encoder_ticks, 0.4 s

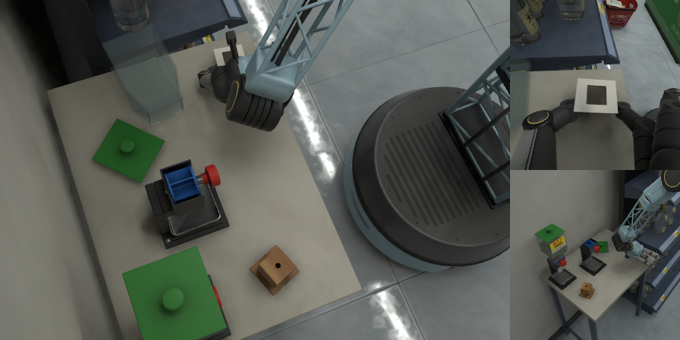R joints 24 60 18 100 101 -59 60, 669 -295 25, -14 -65 -75, -99 15 5, 30, tips 0 -28 175, 30 119 162, 0 25 177, -30 121 159. Torso joints 582. Camera 926 232 1075, -19 -27 -94, -92 39 8
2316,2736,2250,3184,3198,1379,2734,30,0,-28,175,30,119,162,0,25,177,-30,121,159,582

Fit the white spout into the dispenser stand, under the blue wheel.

2317,2730,2252,3188,3201,1377,2731,13,0,3,162,30,110,169,0,-20,153,-30,108,169,582
